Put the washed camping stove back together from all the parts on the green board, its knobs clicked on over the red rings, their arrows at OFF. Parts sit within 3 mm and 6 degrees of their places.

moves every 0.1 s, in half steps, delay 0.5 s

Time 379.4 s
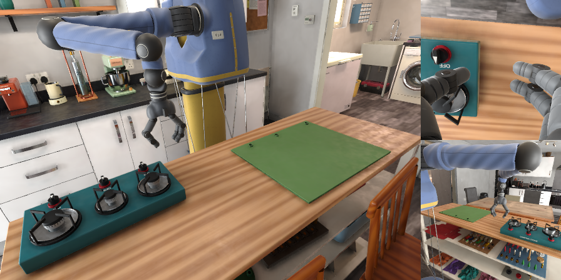C528 R450610458500600500583500556062t500457669i515541670m485542671e353506497

hold
hold
hold
hold
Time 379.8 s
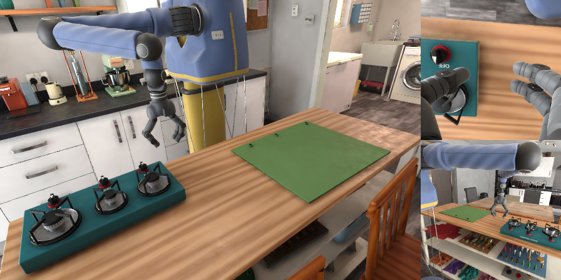C528 R450610458500600500583500556062t500457669i515541670m485542671e353506497

hold
hold
hold
hold
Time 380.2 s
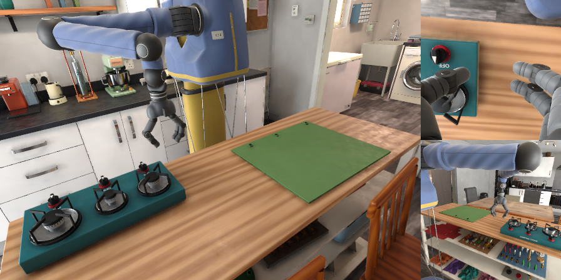C528 R450610458500600500583500556062t500457669i515541670m485542671e353506497

hold
hold
hold
hold
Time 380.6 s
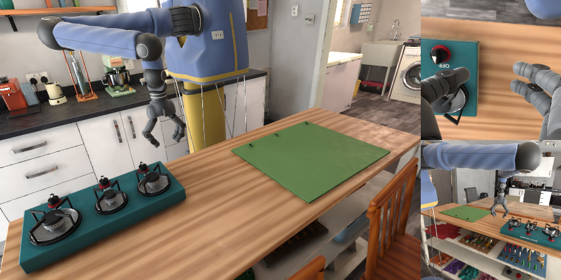C528 R450610458500600500583500556062t500457669i515541670m485542671e353506497

done
